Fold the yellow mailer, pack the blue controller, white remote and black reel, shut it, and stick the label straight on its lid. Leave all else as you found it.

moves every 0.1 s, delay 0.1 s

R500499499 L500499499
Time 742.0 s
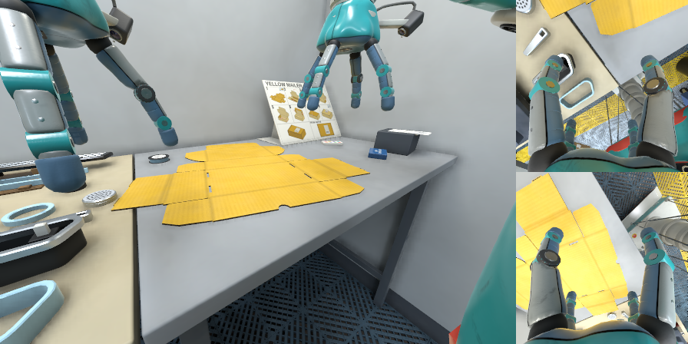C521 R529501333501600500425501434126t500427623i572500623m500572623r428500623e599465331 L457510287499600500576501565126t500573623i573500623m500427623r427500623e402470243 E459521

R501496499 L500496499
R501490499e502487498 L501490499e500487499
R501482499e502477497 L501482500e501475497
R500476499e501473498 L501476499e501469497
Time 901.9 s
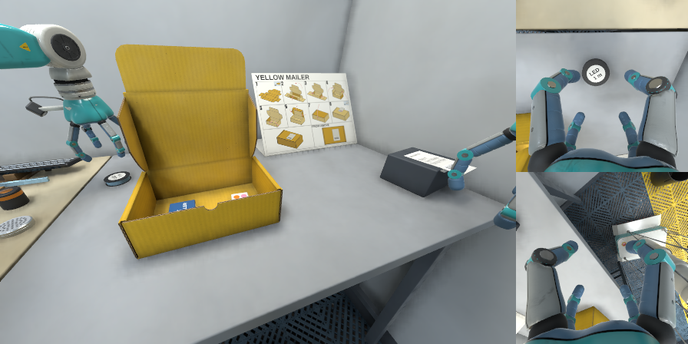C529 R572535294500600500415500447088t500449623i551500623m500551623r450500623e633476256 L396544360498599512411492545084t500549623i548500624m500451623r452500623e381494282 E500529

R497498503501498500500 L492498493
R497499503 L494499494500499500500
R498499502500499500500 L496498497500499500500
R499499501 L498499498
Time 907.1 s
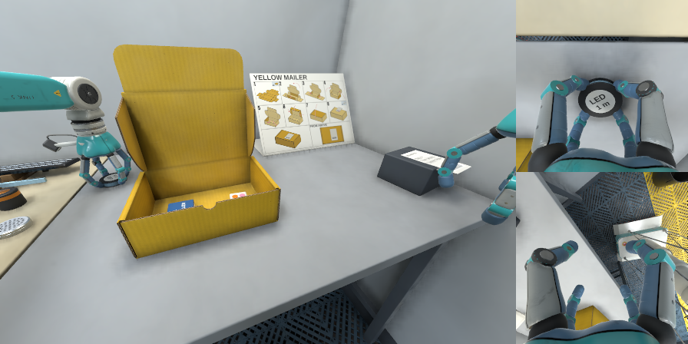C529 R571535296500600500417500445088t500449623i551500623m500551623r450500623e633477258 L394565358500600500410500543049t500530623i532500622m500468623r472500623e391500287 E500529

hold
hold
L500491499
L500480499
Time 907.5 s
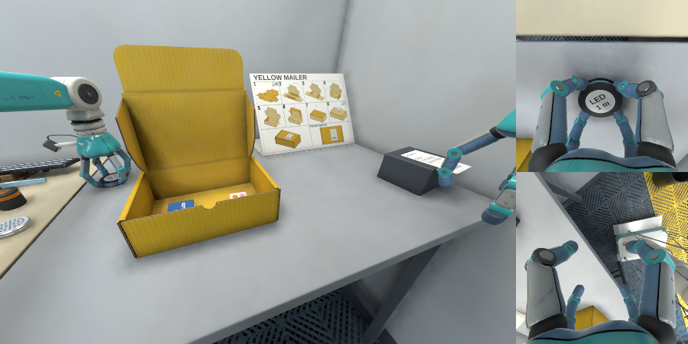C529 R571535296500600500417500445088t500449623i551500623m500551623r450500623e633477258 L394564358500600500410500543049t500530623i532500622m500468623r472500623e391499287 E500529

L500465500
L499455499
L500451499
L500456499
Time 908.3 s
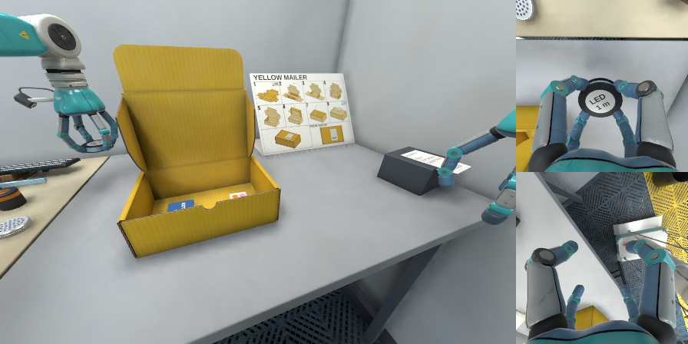C529 R571535296500600500417500445088t500449623i551500623m500551623r450500623e633477258 L394540358500600500410500543049t500530623i532500622m500468623r472500623e385489286 E500529

L501498496i487500497m501516495
L506495481
L511492465
R499498498 L513490453e466511470
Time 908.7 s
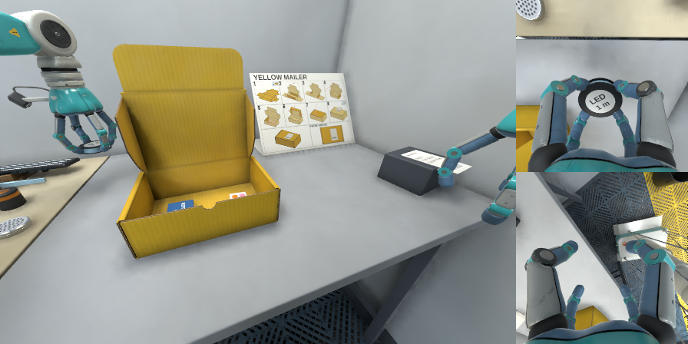C529 R571535296500600500417500445088t500449623i551500623m500551623r450500623e633477258 L397539351500600500410500543049t500530623i532500622m500468623r472500623e378491281 E500529

L517492444
L521495438
L524497435i487499497m501516495
L528498437i487499497m501516495r514499496
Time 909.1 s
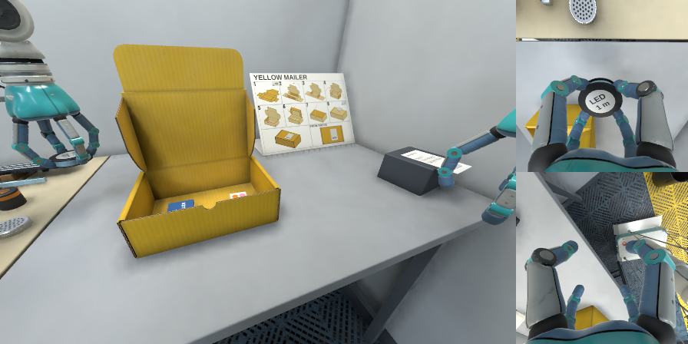C529 R571535296500600500417500445088t500449623i551500623m500551623r450500623e633477258 L405537326500600501410499543049t500530623i532500622m500468623r472500623e365494267 E500529

L537499443i487499497m501516495r514499496e490500486
L546499450m501516495r514499496e500499500
L554498457m501516495e509497514
L559499466m502516495e522502527
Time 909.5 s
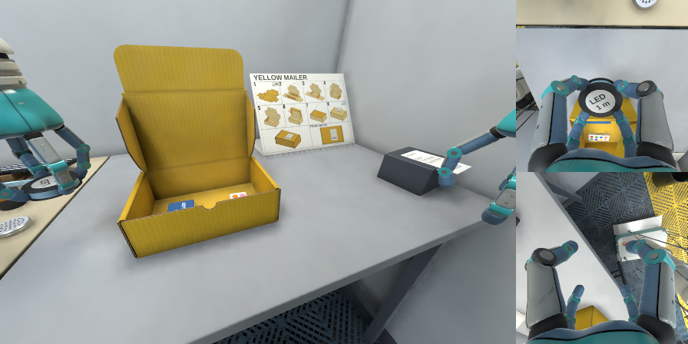C529 R571535296500600500417500445088t500449623i551500623m500551623r450500623e633477258 L424537304500600501410499543049t500530623i532500622m500468623r472500623e364494266 E500529

L563499483i487499497m502516495e535501539
L565498500i487499497m502516495e548502545
L566498513i487499497m502516495e556503544
L563499520i487499497m502516495e557494539
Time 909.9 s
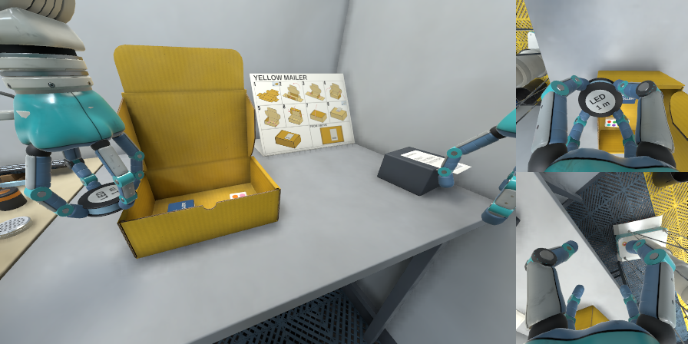C529 R571535296500600500417500445088t500449623i551500623m500551623r450500623e632477258 L451537303500600500410500543049t500530623i532500623m500468623r472500623e383495283 E500529

L557500525i487499497m502516495e553491531
L546501530i487499497m502516495
L529506536i487499497m502516495
L515510539i487499497m502516495
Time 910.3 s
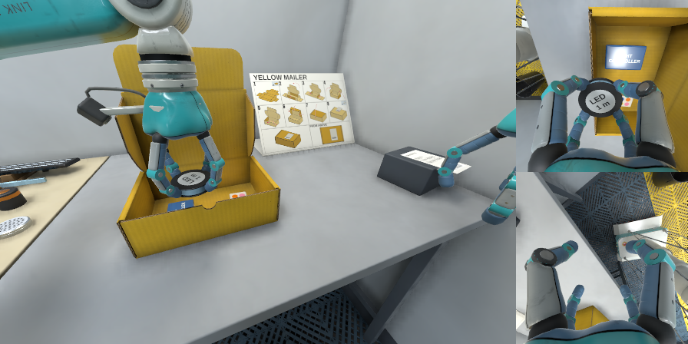C529 R571535296500600501417500445088t500449623i551500623m500551623r450500623e632477258 L470538314500600500410500543049t500530623i532500623m500468623r472500623e399493292 E500529

L505516529i487499497m502516495
L501522517i487499497m502516495
L499532507i487499497m502516495
L499539502i487499497m502516495
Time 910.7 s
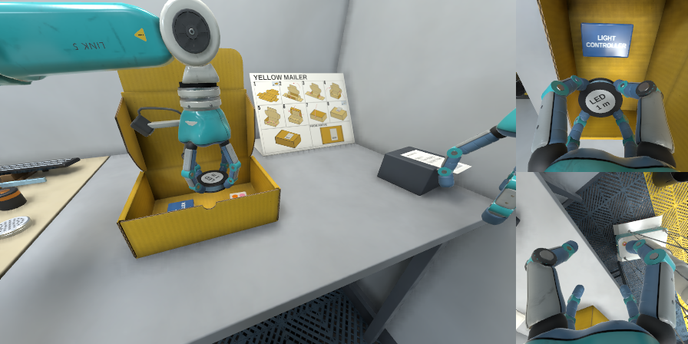C529 R571535296500600500417500445088t500449623i551500623m500551623r450500623e632477258 L473547325500600500410500543049t500530623i532500623m500468623r472500623e407494294 E500529

L500535500500500500500i487499497m502516495r514499496
L500526500i487499497m502516495r514499496
L500519500t500490497i487499497m502516495
L500515499i487499497m502516495
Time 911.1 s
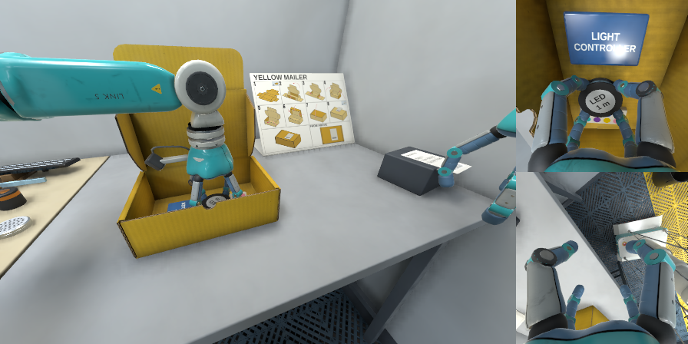C529 R571535296500600500417500445088t500449623i551500623m500551623r450500623e632477258 L472561325500600500410500543049t500530623i532500623m500468623r472500623e409501292 E500529

L500508499i487499497m502516495
Li487499497m502516495
L500499499i487499497m502516495r514499496
Li487499497m502516495r513499496
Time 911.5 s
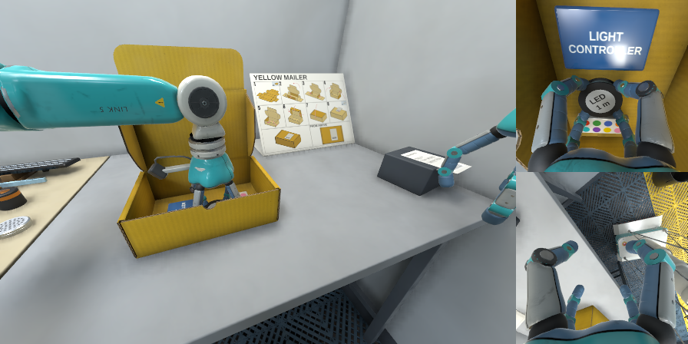C529 R571535296500600500417500445088t500449623i551500623m500551623r450500623e632477258 L472564325500600500410500543049t500530623i532500623m500468623r472500623e409504292 E500529

R495498501501499500500t500507500i495500500m500494500r505500500 Lt500493498i491499498m502512497r509499497
R477494508503494500500 L500498499t500498499i497500499m501503499r503500499
R459490515505489500500i495500500r505500500 Lt500501500i501500500m500499500r499500500
R450487519506487500500t500504500i495500500m500495500r505500500 L499497500t500502500i502500500m500498500r497500500
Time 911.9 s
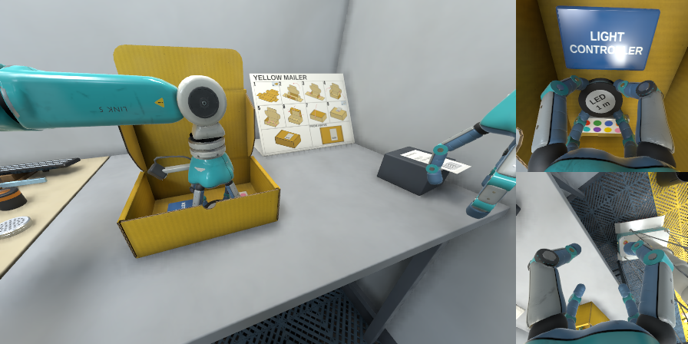C529 R564534299500600503420502440078t500455623i547500623m500546623r453500623e630478262 L472564325500600500410500543050t500531623i533500623m500467623r472500623e409504292 E500529

R450487518507487501500t500501500i498500500m500498500r502500500 L500495500t500503500i503500500m500497500r496500500
R450488517507487501500t500507500i490500499m500489499r510500499 L500489499t500504500i504500500m500496500r494500500
R451488518507487500500t500501500i497500500m500498500r502500500 L500479498t500512500i513500500m500487500r483500500
R450487518507486500500t500506499i491500499m500491499r509500499 L500462497t500520500i520500500m500480500r477500500
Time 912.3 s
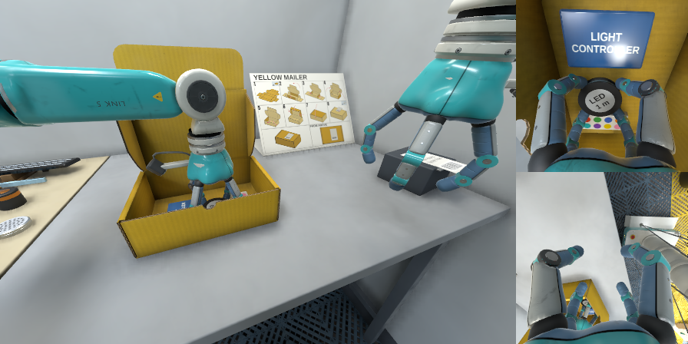C529 R543529307498599513433508426067t500460623i541500623m500540623r460500623e615482279 L472561325500600500410500543058t500535623i537500623m500463623r467500623e409503292 E500529

R450488518506487501500t500498500i502500500m500503500r498500500 L500451493t500523500i525500500m500476500r474500500
R451488517506488501500m500503501r498500501 L498458488t500517500i516500500m500484500
R450487516507488501500r496500501 L493470482
R449487513508490501500e458491517 L482478470t500504500
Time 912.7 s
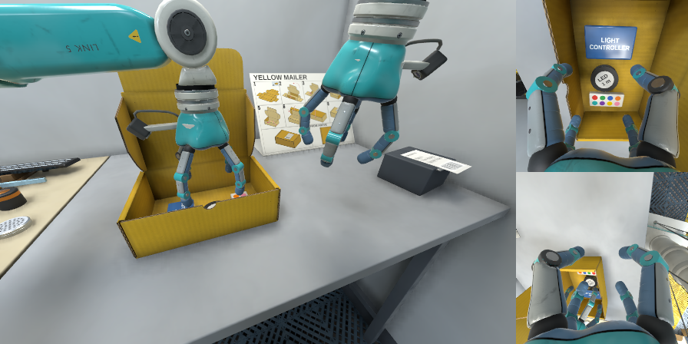C529 R518524317493597522450516415069t500459623i541500623m500541623r459500623e592481293 L471543320500600500410500543107t500560623i561500623m500440624r440500623e404494294 E500529

R449486510508493502500m500501500 L472481462500500498500
R448485506508497503500 L462486468502500495500
R447485503508499503500 L453492481503500492500
R448485503508500503500 L444497494504500488500
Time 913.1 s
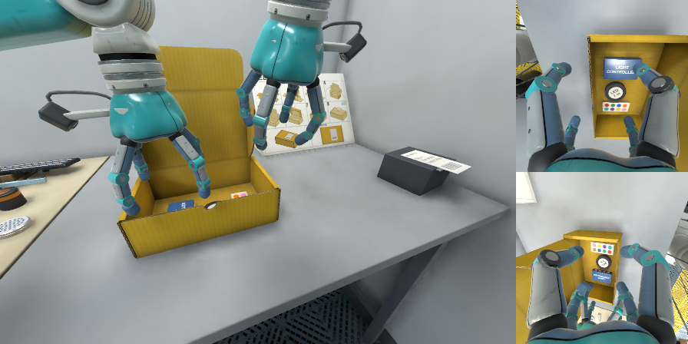C529 R499519320489595531455523414070t500458623i541500623m500542623r459500623e578478297 L459537309505600503410503543109t500562623i561500623m500439624r439500623e391493289 E500529

R449484503509500503500 L438500501504500486500
R452481504510500504500 L441501502505500486500
R457477508511500504500 L451502502505501488500
R468470515513500505500 L472502502503500493500
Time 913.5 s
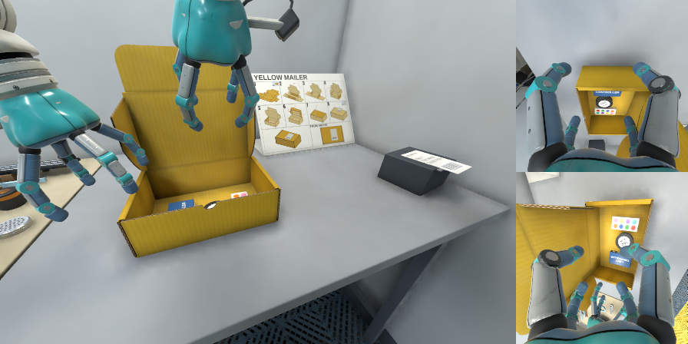C529 R475510324485588545454534418070t500458623i541500623m500542623r459500623e555472298 L432538309527596510413520544109t500562623i561500623m500439624r439500623e360490262 E500529

R478463521515500506500 L490504503
R486458525516499507500 L503508503
R490460523515499506500 L506510502500500500500
R495474513510500503500 L504507501
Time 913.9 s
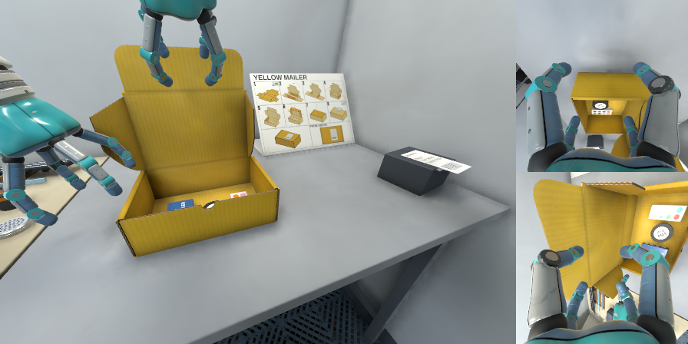C529 R468496333478576561452546426070t500458623i541500623m500542623r459500623e551466297 L431541310529595510413522544109t500562623i561500623m500439624r438500623e358491259 E500529

R499490504
L501499499
hold
hold
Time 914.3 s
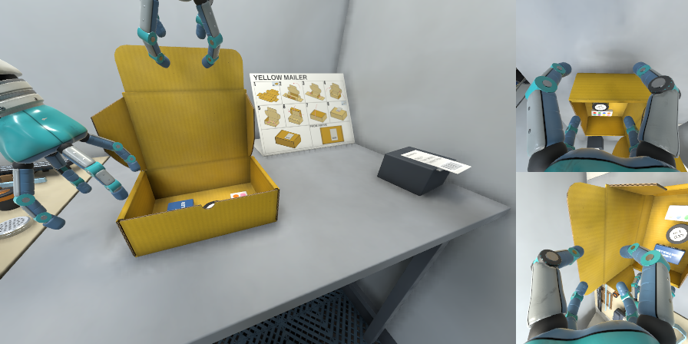C529 R467492335477572565451549428070t500458623i541500623m500542623r459500623e551463297 L431542311529595510413522544109t500562623i561500623m500439624r438500623e359492260 E500529

hold
R500499498
R500500498
hold
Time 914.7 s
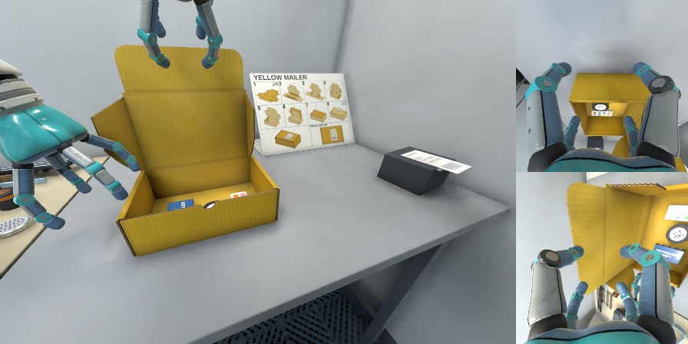C529 R467492335477572565451549428070t500458623i541500623m500542623r459500623e551463297 L431542311529595510413522544109t500562623i561500623m500439624r438500623e359492260 E500529

hold
L501498498
L503498489500501500500
L504499479
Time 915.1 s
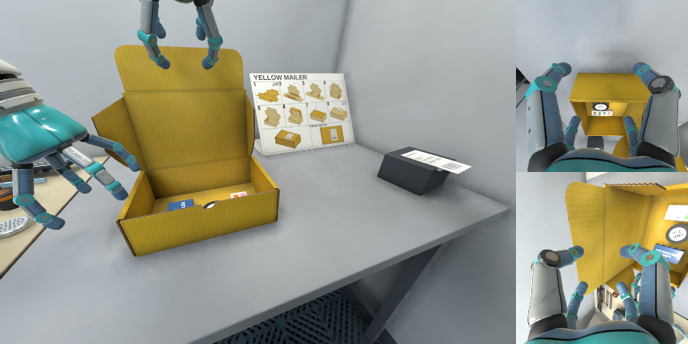C529 R467492335477572565451549428070t500458623i541500623m500542623r459500623e551464297 L432542310529595510413522544109t500562623i561500623m500439624r438500623e359492260 E500529

L499499478500501500500
L494499482
L495499489
hold
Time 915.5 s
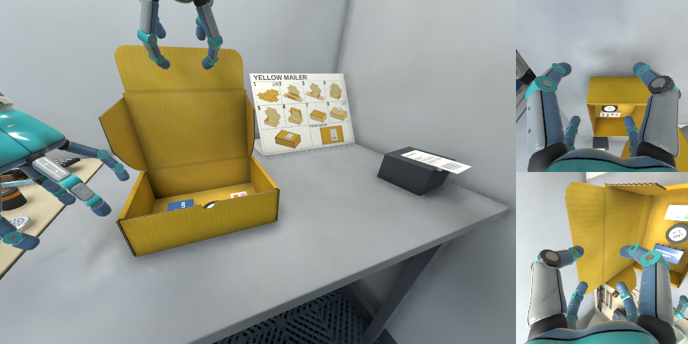C529 R467492335477572565451549428070t500458623i541500623m500542623r459500623e551464297 L431542302529595510413521545109t500562623i561500623m500439624r438500623e356491255 E500529

hold
hold
R509515483492501497500t500496500i505500500m500504500r495500500 L495497499500503504500t500495500i496500500m500503500r504500500
R520532468483501495500t500487500i513500500m500513500r487500500 L490495498500505507500t500487500i489500500m500511500r512500500
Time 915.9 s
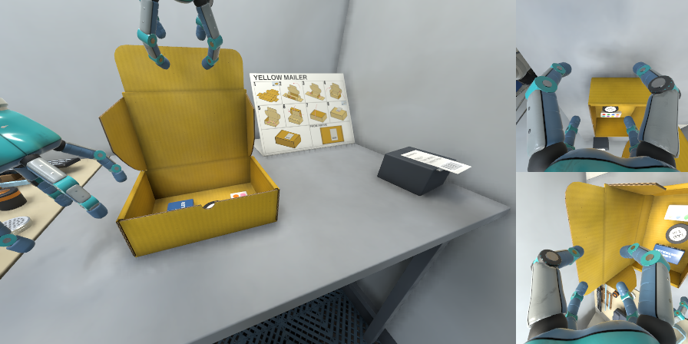C529 R467493334478573565451549428070t500458623i541500623m500542623r458500623e551464297 L431542302529595510414521546109t500562623i561500623m500439624r439500623e356491255 E500529

R530537468481501494500t500482500i520500500m500519500r481500500 L488493498499506509500i489500500
R538533476484501494500t500485500i516500500 L488494498499506510500t500492500i489500500m500511500r511500500
R546528485486500495500 L488494498500506510500t500496500i495500500m500504500r505500500
R553525492488500496500 L488494498500506509500t500497500i495500500m500504500r505500500
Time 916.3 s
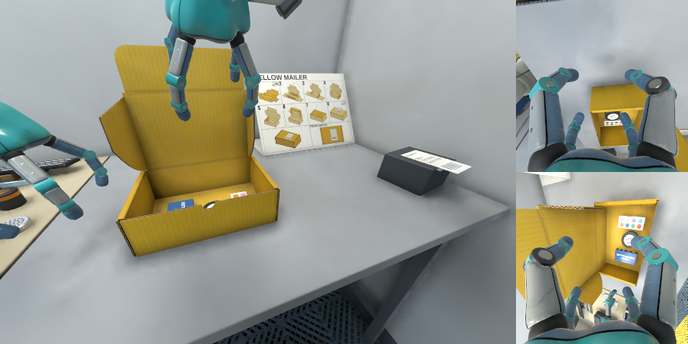C529 R481508322485588544453533418106t500440623i560500623m500559624r441500624e559471299 L425540301516598507416510553085t500549623i549500623m500451624r451500623e356488257 E500529

R557524496489500496500 L489494498499506509500t500504500i498500500m500501500r502500500
R555525499488500496500m500501500 L489495499499506509500t500498500i487500499m500513499r513500499
R547527507486499500500 L490495500500505507500t500500499i498500500m500503500r502500500
R537529518484498504500 L491495502500504505500t500496500
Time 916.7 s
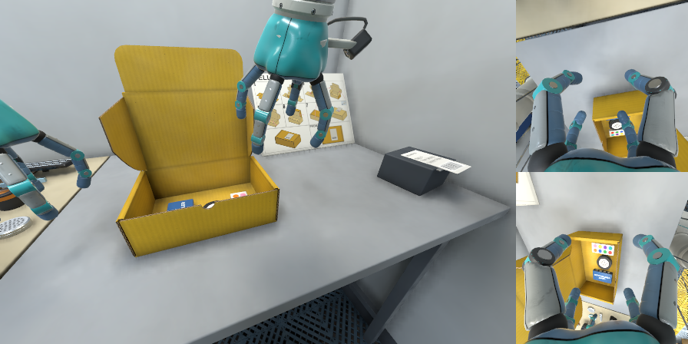C529 R505520320489596528455520413109t500439623i562500623m500561623r439500623e579479297 L420538301504600505420500561078t500548623i541500623m500457623r459500623e357485259 E500529

R526531531481498508500r499500500 L491495505501505504500t500497500m500497500
R515532540479498511500 L489495508501506504500
R506528535482498510500 L486495512502508504500
R500523524488498507500 L484494516502508503500
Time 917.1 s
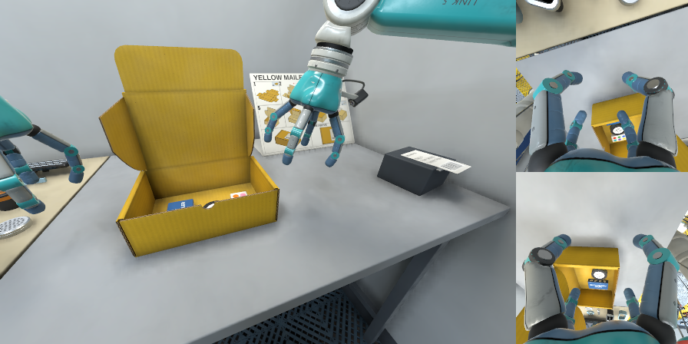C529 R515536335475597496457485411110t500438623i562500623m500562623r438500623e586490293 L414536304498600507427494568076t500545623i544500623m500456623r456500623e357482259 E500529

R493518510494499504500 L484493517502508502500
R489515500498500502500 L485493516503508501500
R492509497 L491496510
L497498503501502500500
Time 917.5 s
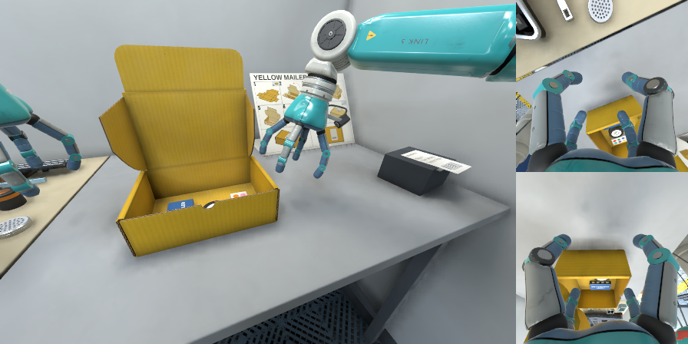C529 R512542337471595489459477412110t500438623i562500623m500562623r438500623e581493294 L409534311497599510434490575076t500545623i544500623m500456623r456500623e356481258 E500529

hold
hold
Lr490500500
hold
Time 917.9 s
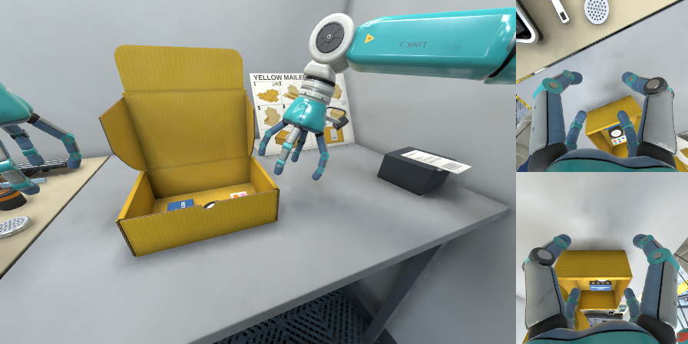C529 R511543337471595490459478412110t500438623i562500623m500562623r438500623e581494294 L408534311497599510435490576076t500545623i544500623m500456623r456500623e356481258 E500529

Lr485500499
Lr485500498
Lr485500497
Lr485500496
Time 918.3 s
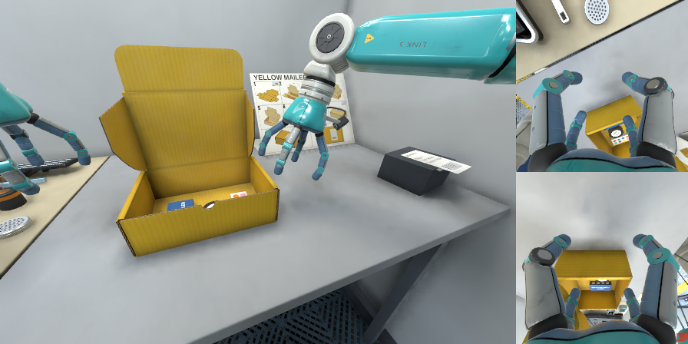C529 R512543337471595490459478412110t500438623i562500623m500562623r438500623e581494294 L408534311497599510435490575076t500545623i544500623m500456623r436500622e356481258 E500529

Lr485500495
Lr486500494
Lr488500494
Lr491500496
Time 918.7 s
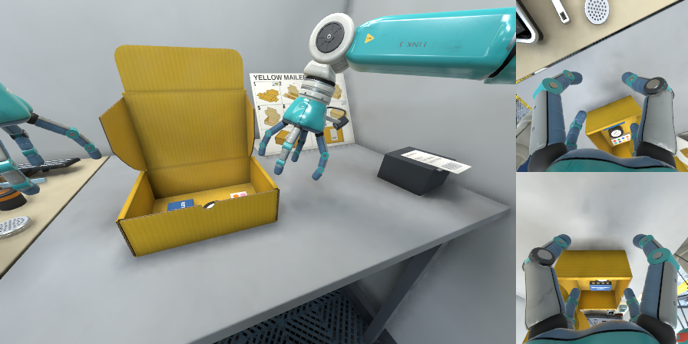C529 R512543337471595490459478412110t500438623i562500623m500562623r438500623e581494294 L408534311497599510435490575076t500545623i544500623m500456623r421500617e356481258 E500529

Lr493500497
Lr495500498
R499500499 Lr495500498
R497508498 L503499498r495500498
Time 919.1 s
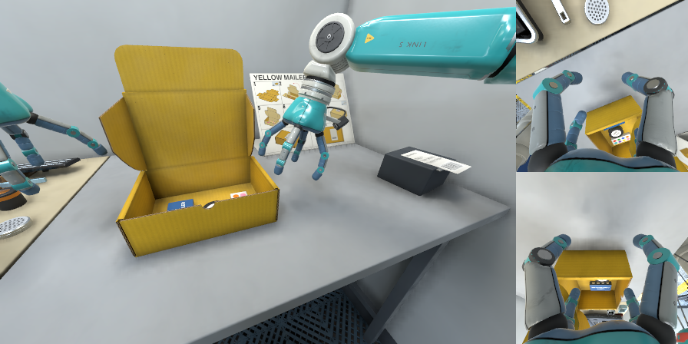C529 R511543337471595490459478412110t500438623i562500623m500562623r438500623e581494294 L408534311497599510435490575076t500545623i544500623m500456623r413500613e356481258 E500529

R496516498 L506499498r495500497
R497517498 L508499498r495500497
R500512499 L508499497r495500496
R502510499 L507498497r495500497
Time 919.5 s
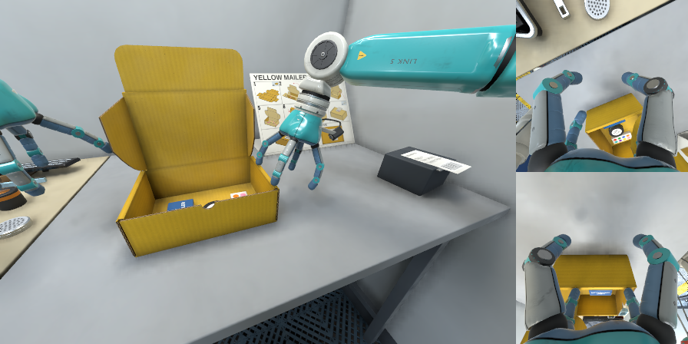C529 R510548337470595490459478411111t500438623i562500623m500563623r437500623e579497293 L411535311497599510435490575076t500545623i544500623m500456623r406500609e357482260 E500529

R502514499r501500500 L507499498r496500497
R502514498
R502513498m500496501
Rr504500501 Lr497500496
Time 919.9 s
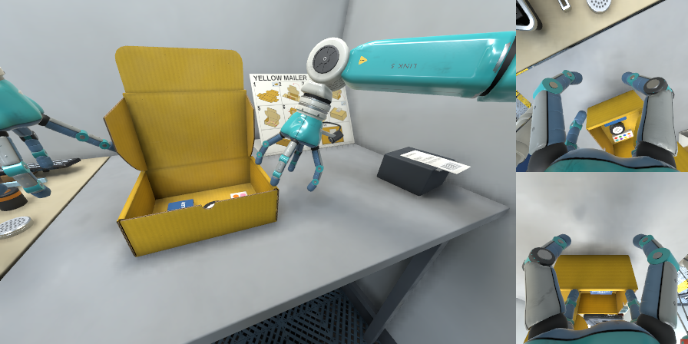C529 R510549338467594489460476412113t500438623i562500623m500565622r435500622e580498293 L413535310497599510435490575076t500545623i544500623m500456623r403500608e358482261 E500529

Rm500495502r505500501
Rm500494502r505500502
Rm500493503r506500502 Lr495500495
Rr507500502 L500499501
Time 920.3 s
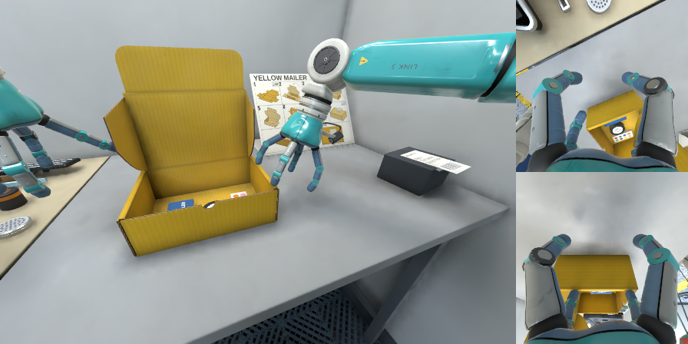C529 R510549338467594489460476412113t500438623i562500623m500565622r435500622e580498293 L413535310497599510435490575076t500545623i544500623m500456623r403500607e358482261 E500529

Rm500492503r507500502 L500499502r497500497
Rm500491503r508500502 Lr500500499
hold
Rm500490503r509500503 Lr502500502
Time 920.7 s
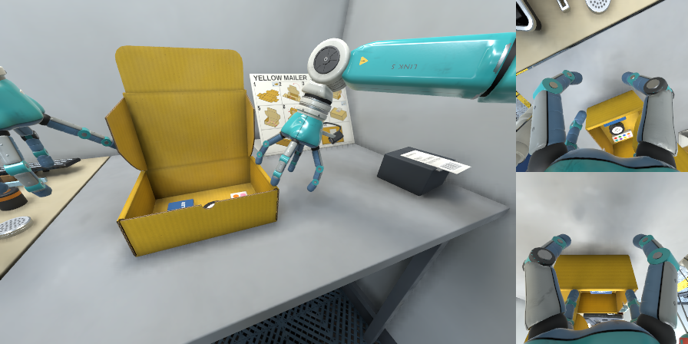C529 R510549338467594489460475412113t500438623i562500623m500565622r435500622e580498293 L413535311497599510435490575076t500545623i544500623m500456623r400500605e358482261 E500529

Rm500489503
Rr510500503 L507499501
R502513498m500488503 L520499502500499500500
Rr511500502 L530499504500497500500r501500501
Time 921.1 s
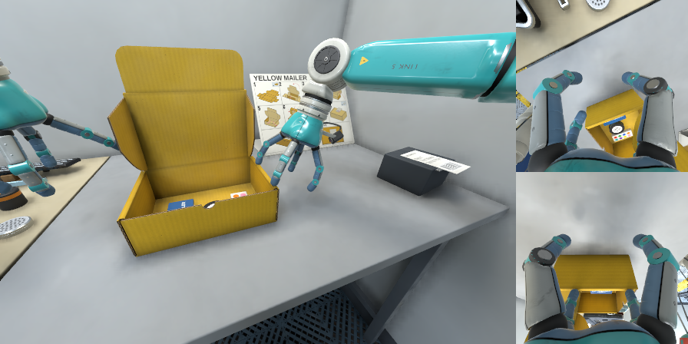C529 R510549338467594489460476412113t500438623i562500623m500565622r436500623e580498293 L415535311497599510435490575076t500545623i544500623m500456623r402500606e358483262 E500529

Rm500487503 L532499507500494499500r501500501e520508525
Rm500486503r512500502 L530500512500491499500
L527500517500488499500
Rm500485503r513500502 L520501519500488499500
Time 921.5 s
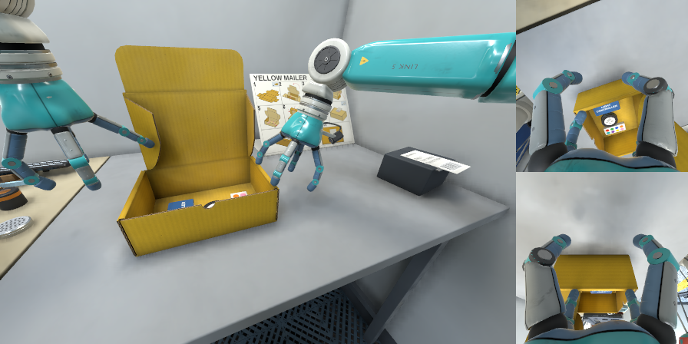C529 R510549338467594489460475412113t500438623i562500623m500565622r436500623e580498293 L430535316496599510425491566076t500545623i544500623m500456623r404500609e369487275 E500529

Rm500484503 L511501518500491499500
Rr514500502 L504501519500493499500r499500499
Rm500483503 L501501522500494499500
Rm500482503r515500502 L499500520500495499500r499500499
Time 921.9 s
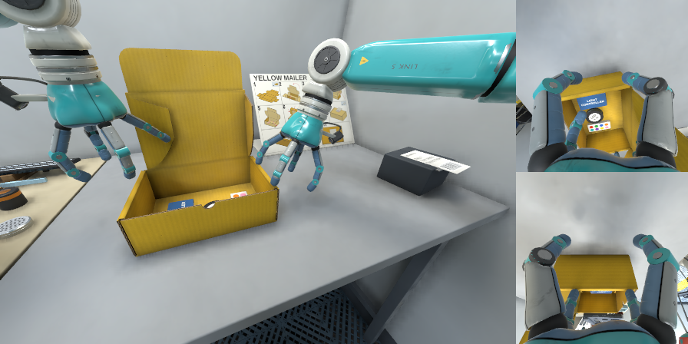C529 R510549338467594489460475412113t500438623i562500623m500565622r436500623e580498293 L433535323497599510419492557076t500545623i544500623m500456623r404500609e374489279 E500529

Rr515500503 L499500511r499500499
Rm500481503r516500503 Lr499500499
hold
Rm500480503r517500503 Lr499500499
Rm500479503
hold
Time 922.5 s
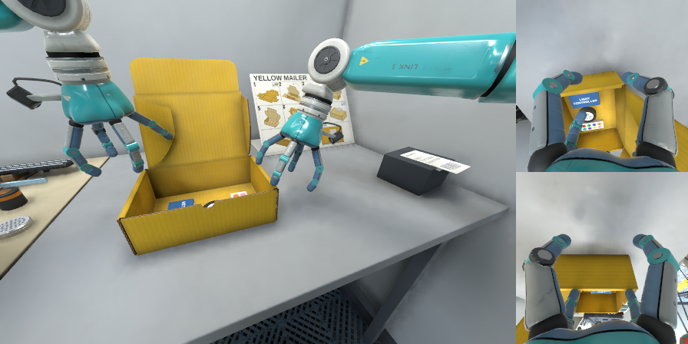C529 R510549338466594489460476412113t500438623i562500623m500565622r436500623e580498293 L433535326497599510417492555076t500545623i544500623m500456623r406500610e375489280 E500529

R502514498m500478503r518500503 Lr498500498
Rm500477503
Rr519500503 Lr497500497
Rm500476503 Lr496500496
L499499492500501501500t500517500i518500500m500483500r539500514
Rm500475503r520500502 L499498476500505501500r546500514
Rm500474503 L493498468499509501500i514500499r546500509
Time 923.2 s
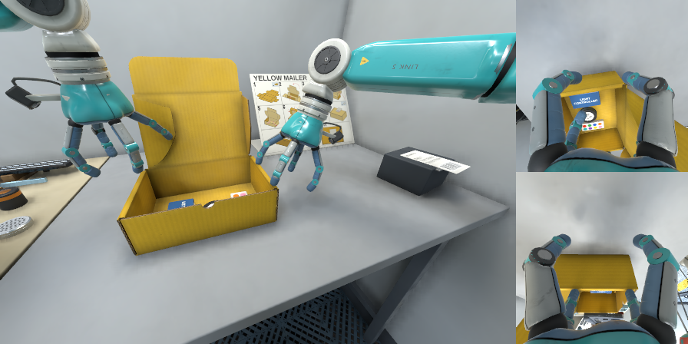C529 R510549338466594489460476412113t500438623i562500623m500565622r436500623e580498293 L433535325497599511418491556083t500548624i548500624m500452624r412500613e375489280 E500529

L484498470499511501500r517500502
Rm500473503r521500502 L472498474499510501500r495500500
Rm500472503 L461499473499507501500r487500500
R502506497 L464499474500502501500r489500500
